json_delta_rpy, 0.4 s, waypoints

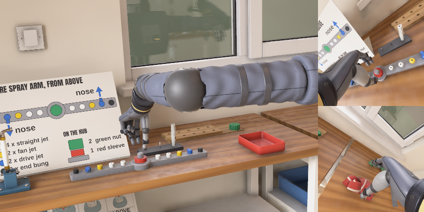R 559 -155 1052, 0 0 -100, 100 0 0, 96, tips 15 -12 123, 21 106 124, 4 106 125, -13 107 122, -28 104 102. L 480 614 878, 0 0 -100, -95 -31 0, 47, tips 15 -16 124, 24 -78 126, 6 -77 125, -10 -40 66, -21 -39 59. Base. Camera -806 761 1314, 96 -16 -24, -18 -98 -6

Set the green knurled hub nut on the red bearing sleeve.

{"right": {"position": {"x": 0.1, "y": -0.1, "z": 0.0}}, "left": {"position": {"x": 47.6, "y": -141.9, "z": 11.1}, "rotation": {"roll": 0.1, "pitch": 0.0, "yaw": 1.0}, "grip": 0.52, "thumb": {"thumb_x": 0.0, "thumb_y": 2.0, "thumb_z": 0.0}, "index": {"index_x": -0.2, "index_y": -0.2, "index_z": 0.0}, "middle": {"middle_x": 0.0, "middle_y": -1.9, "middle_z": 1.0}, "ring": {"ring_x": -0.1, "ring_y": -0.1, "ring_z": -0.1}, "little": {"little_x": 0.3, "little_y": 0.0, "little_z": 0.0}}, "base": {"forward": 0.1, "left": 0.0, "turn_left": 0.0}}
